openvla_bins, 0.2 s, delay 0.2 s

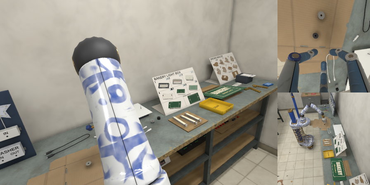R -147 232 768, -7 85 52, -1 -52 85, 38, tips 0 -27 147, 23 14 146, -23 14 147. Base. Camera 594, -10 -93 -36

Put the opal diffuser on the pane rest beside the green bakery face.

145 110 153 132 184 190 69 128 128 128 128 128 128 128 128 128 128 128 128
